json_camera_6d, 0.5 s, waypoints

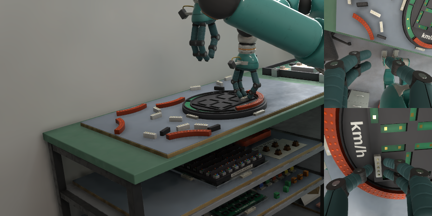R 294 -49 1550, 4 95 31, -63 -21 75, 18, tips 0 -18 146, 12 17 147, -12 17 147. L 129 -154 1269, 9 96 27, 62 -27 74, 24, tips 0 21 145, 12 -20 146, -12 -20 146. Base. Camera 463, -9 -96 -27
{"right": {"position": [0.294, -0.049, 1.550], "rotation": [-0.774, 0.221, -0.593, -0.631, -0.214, 0.745], "gripper": 0.018, "thumb": [0.000, -0.018, 0.146], "index": [0.012, 0.017, 0.147], "middle": [-0.012, 0.017, 0.147]}, "left": {"position": [0.129, -0.154, 1.269], "rotation": [-0.779, -0.104, 0.618, 0.620, -0.269, 0.737], "gripper": 0.024, "thumb": [0.000, 0.021, 0.145], "index": [0.012, -0.020, 0.146], "middle": [-0.012, -0.020, 0.146]}, "base": [0.000, 0.000, 0.000]}

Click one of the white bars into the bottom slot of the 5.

{"right": {"position": [0.302, -0.058, 1.535], "rotation": [-0.769, 0.247, -0.590, -0.622, -0.071, 0.780], "gripper": 0.018, "thumb": [0.000, -0.018, 0.145], "index": [0.012, 0.017, 0.147], "middle": [-0.012, 0.017, 0.147]}, "left": {"position": [0.129, -0.154, 1.269], "rotation": [-0.779, -0.104, 0.618, 0.620, -0.269, 0.737], "gripper": 0.023, "thumb": [0.000, 0.021, 0.145], "index": [0.012, -0.020, 0.146], "middle": [-0.012, -0.020, 0.146]}, "base": [0.000, 0.000, 0.000]}
